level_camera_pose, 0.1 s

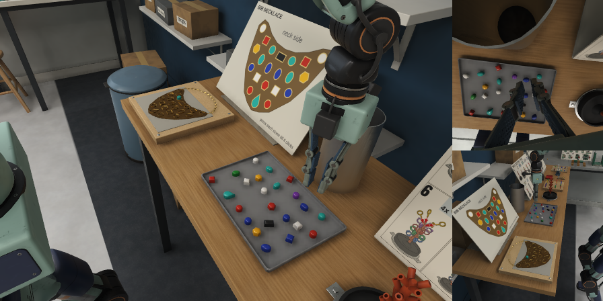R 181 399 408, 0 100 0, 78 0 -63, 17. Base. Camera 489, 1 63 77, 100 -2 0
R545600352500600500578500437017 B500500500

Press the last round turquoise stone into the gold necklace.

R549606347500600500577500436017
